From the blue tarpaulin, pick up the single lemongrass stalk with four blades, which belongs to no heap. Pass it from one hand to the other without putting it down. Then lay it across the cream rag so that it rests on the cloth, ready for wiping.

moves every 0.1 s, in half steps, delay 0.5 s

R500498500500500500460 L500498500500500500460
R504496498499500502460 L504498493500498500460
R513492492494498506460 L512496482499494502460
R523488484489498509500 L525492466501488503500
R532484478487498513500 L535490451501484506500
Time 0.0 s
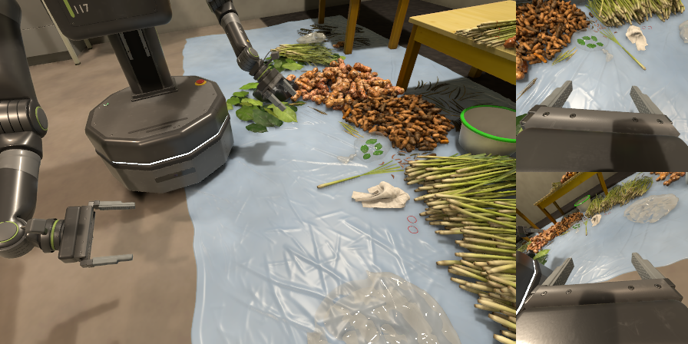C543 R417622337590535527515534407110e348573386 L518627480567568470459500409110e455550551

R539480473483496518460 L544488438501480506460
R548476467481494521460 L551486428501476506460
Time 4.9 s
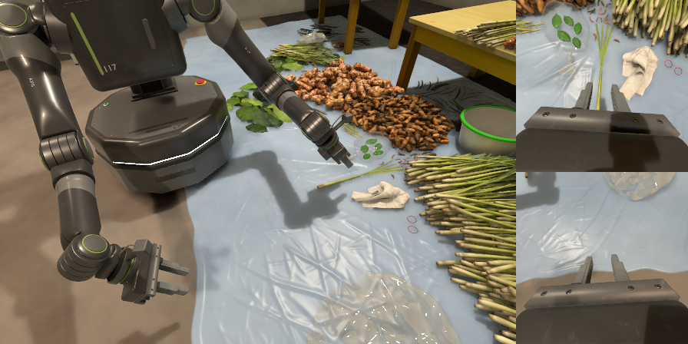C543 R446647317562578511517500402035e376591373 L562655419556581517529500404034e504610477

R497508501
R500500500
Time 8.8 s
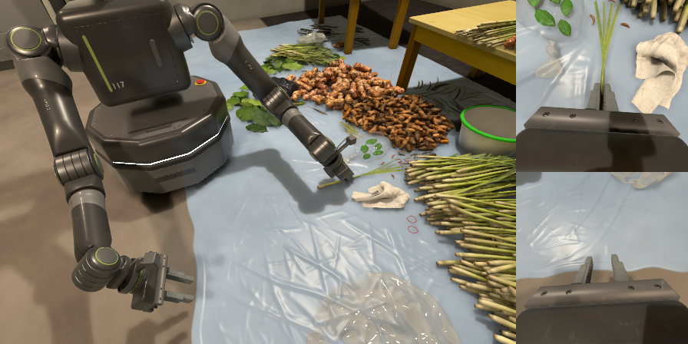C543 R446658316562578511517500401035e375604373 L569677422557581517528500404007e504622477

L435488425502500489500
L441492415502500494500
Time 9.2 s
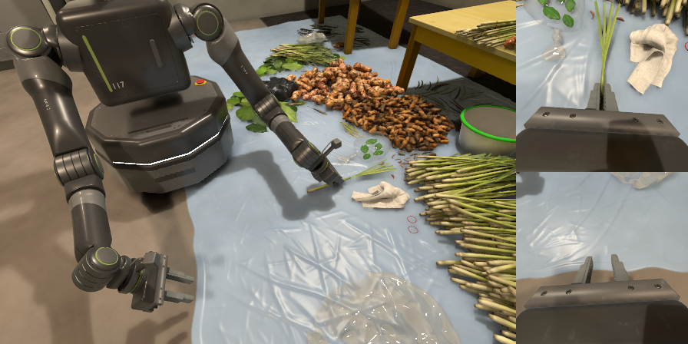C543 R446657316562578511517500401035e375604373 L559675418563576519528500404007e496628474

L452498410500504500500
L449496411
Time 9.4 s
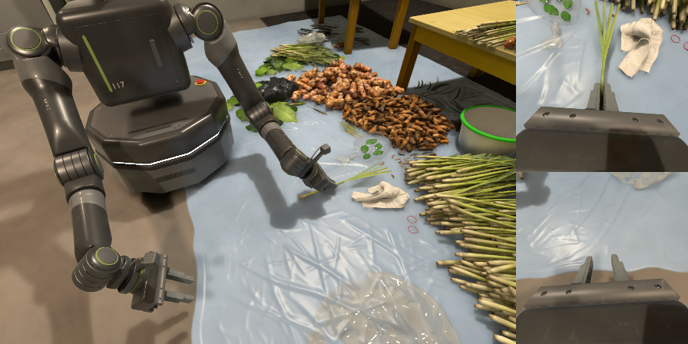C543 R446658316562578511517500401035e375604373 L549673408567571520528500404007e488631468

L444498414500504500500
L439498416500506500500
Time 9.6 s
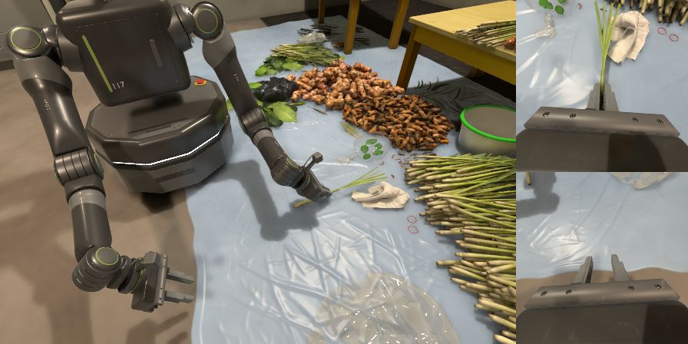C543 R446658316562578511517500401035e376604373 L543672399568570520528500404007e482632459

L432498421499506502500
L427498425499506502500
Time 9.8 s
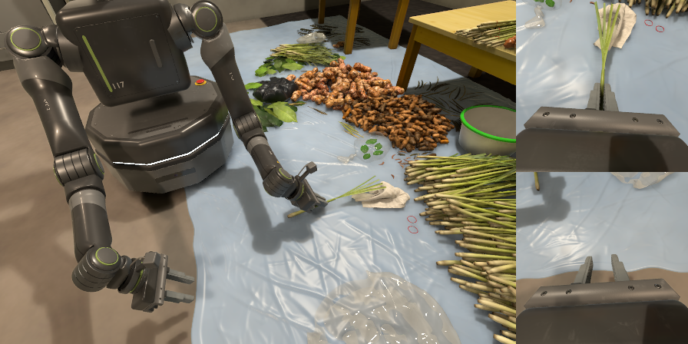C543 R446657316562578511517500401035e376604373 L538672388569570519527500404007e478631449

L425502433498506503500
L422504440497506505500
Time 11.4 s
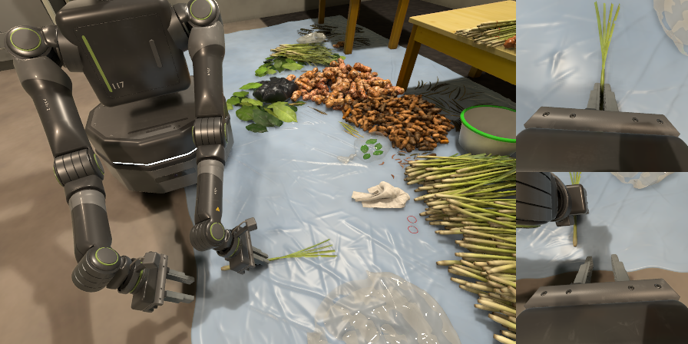C543 R446658316562578511517500401035e375604373 L490677344558581510517500401007e455607407

L499498502
hold
hold
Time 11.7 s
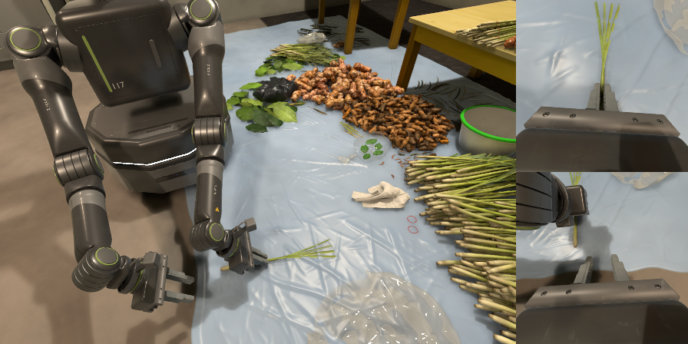C543 R446658316562578511517500401035e375604373 L490677344558580510517500401007e455607407

hold
hold
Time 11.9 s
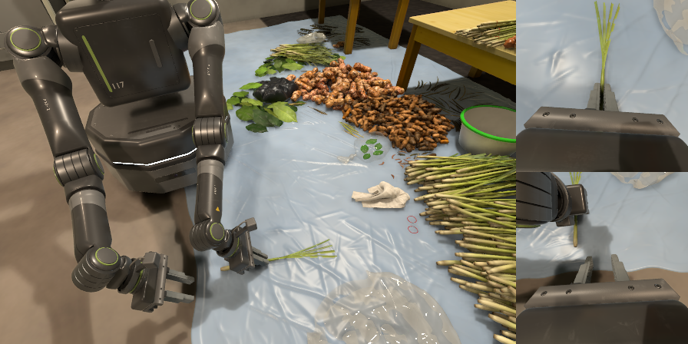C543 R446658316562578511517500401035e375604373 L490677344558581510517500401007e455607407

hold
hold
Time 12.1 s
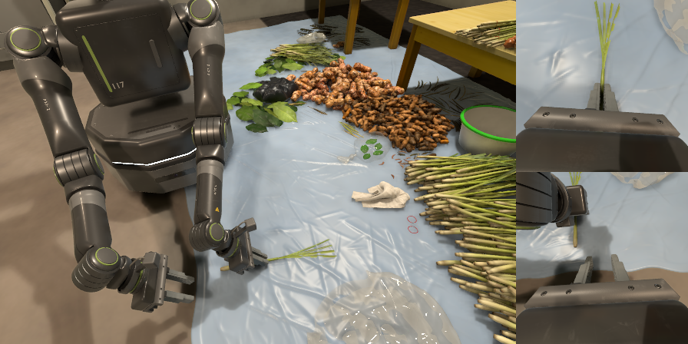C543 R446658316562578511517500401035e375604373 L490677344558581510517500401007e455607407

hold
hold
L501494503499500502500
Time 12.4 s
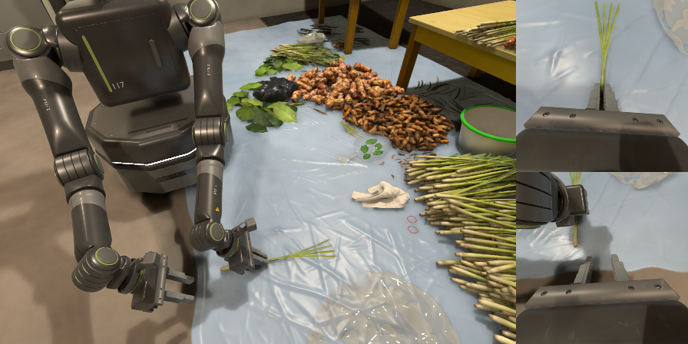C543 R446658316562578511517500401035e375604373 L490677344558581510517500401007e455607407

L501486503498500506500
L498480503496498514500
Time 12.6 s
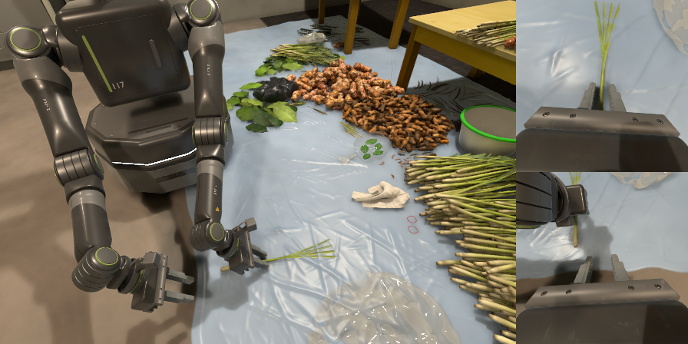C543 R446658316562578511517500401035e375604373 L490677344558581510517500401031e455607407

L495476504489494527500
L493476507486492539500
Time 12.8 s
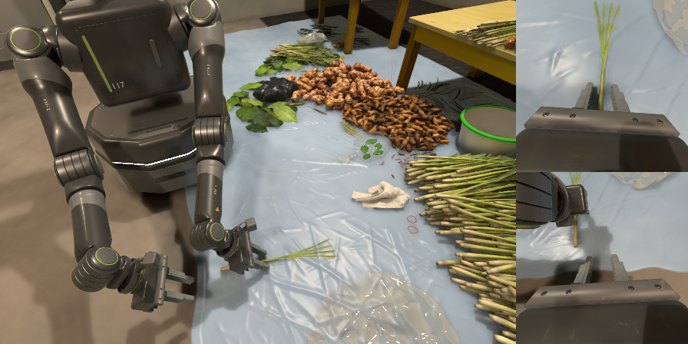C543 R446658316562578511517500401035e375604373 L490677344558581510517500401034e455607407

L491472506485490548500
L488468507484490549500
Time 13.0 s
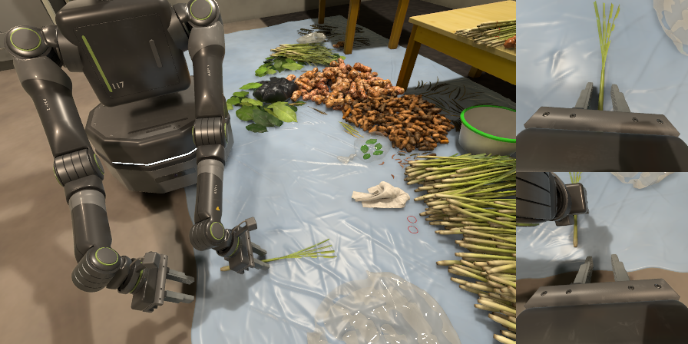C543 R446658316562578511517500401035e375604373 L490676344557581510517500401034e455607407

L488464507483490551500
L488462507483490551500
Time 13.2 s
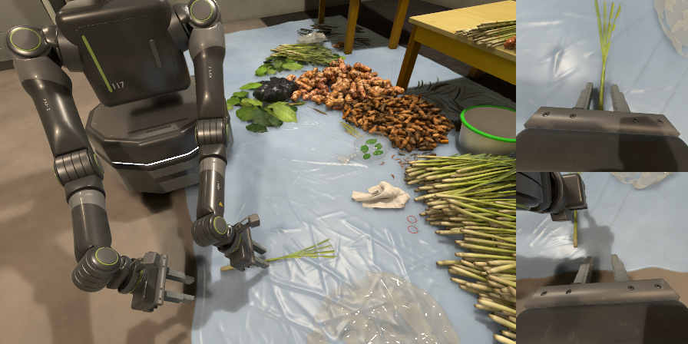C543 R446658316562578511517500401035e375604373 L489674344551585508518499402034e456610410

L490460508483488551500
R503500507 L490456508484488552500
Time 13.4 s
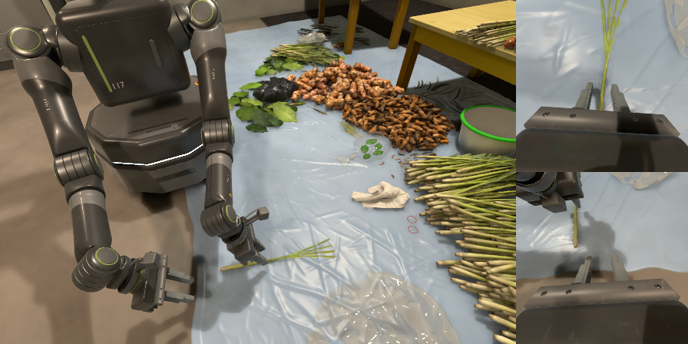C543 R446658316562578511517500402035e375604373 L488671345536593505522496403034e459614414

R510504514 L490452508483490554500
R518512527 L490448508482490553500
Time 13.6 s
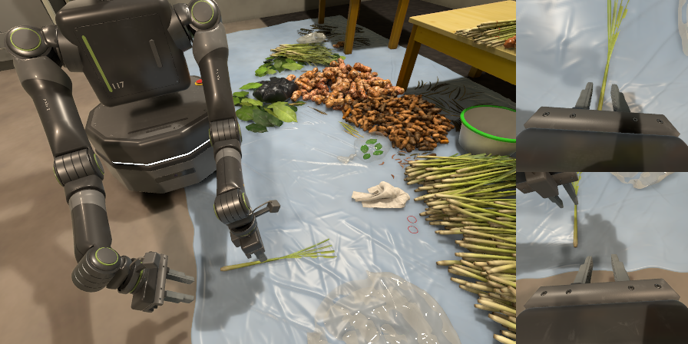C543 R446658316562578511517500401035e375604373 L487668346518598499527494404034e464616417

R528518538 L492446509483488551500
R532522546 L493444510485490548500
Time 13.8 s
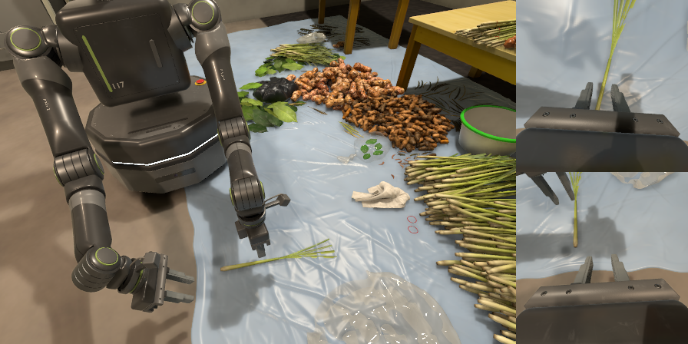C543 R446658316562578511517500401035e375604373 L486664346499600493531493405034e470618420

R532520546 L495444511487492542500
R528516538 L495450511491494532500
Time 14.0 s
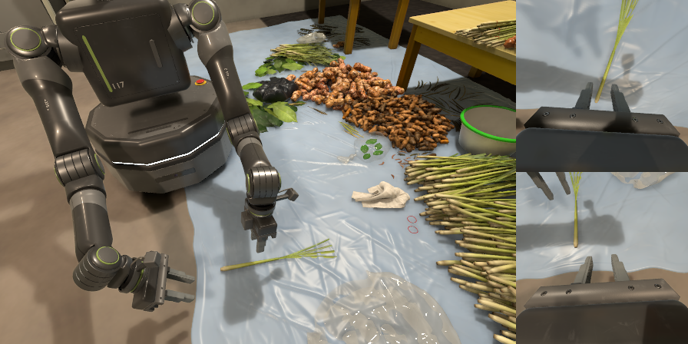C543 R447658317562578511517500401035e376605373 L485659347480597486537494407034e477618424

R522512529 L496458509492496523500
R512508518 L497472505494498516500
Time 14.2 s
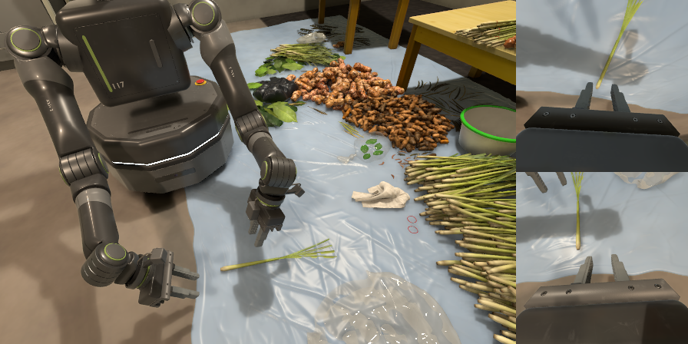C543 R449660321562578511517500401035e377606375 L484653348463590478541495409034e483619428

R506502509 L501488503
hold
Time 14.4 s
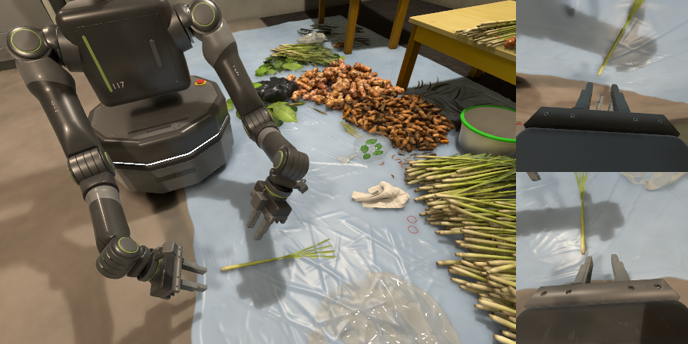C543 R453662326562578511517500401035e378609379 L483647349449581472545497411034e489618432

hold
hold
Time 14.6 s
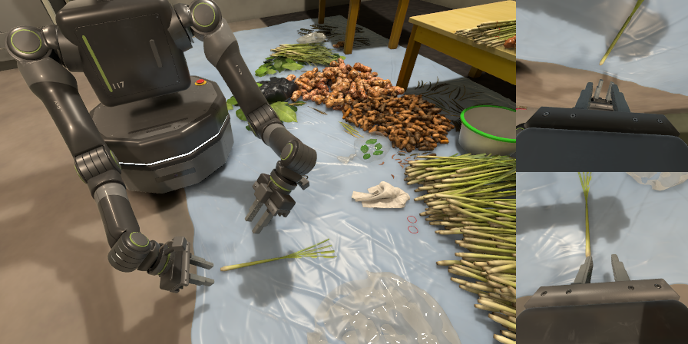C543 R456664329562578511517500401035e380611383 L483642351441574468547499412034e493618435

R509504508
R520512516
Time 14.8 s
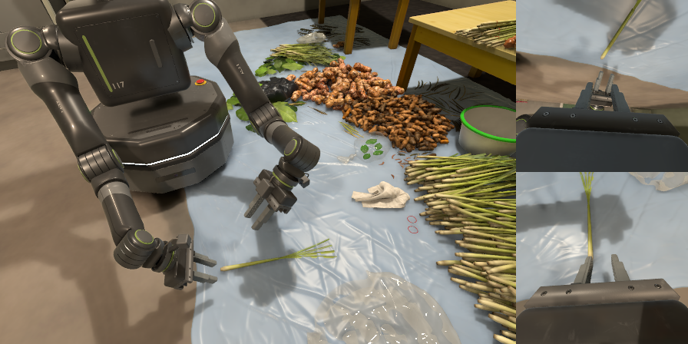C543 R457665331562578511517500401035e381611384 L483640351438571466548500412034e495618437

R532518524
R538522530500500500497
R536526529500500500496
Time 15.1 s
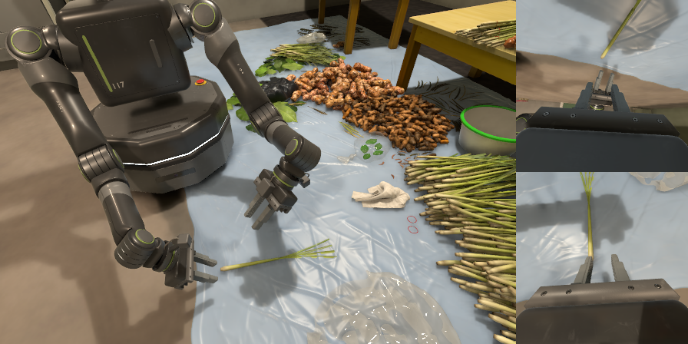C543 R457665331562578511517500401035e381611384 L483639351438571466548500412034e495618437

R528528523
R519526518
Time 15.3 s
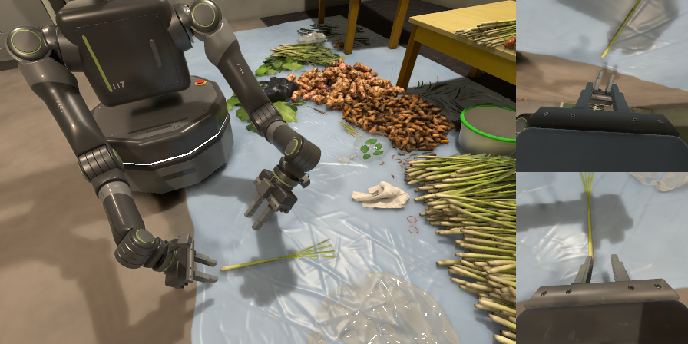C543 R458665332562578511517500401035e382611385 L483639351438571467548500412034e495618437

R514522514
R511514509500500500497
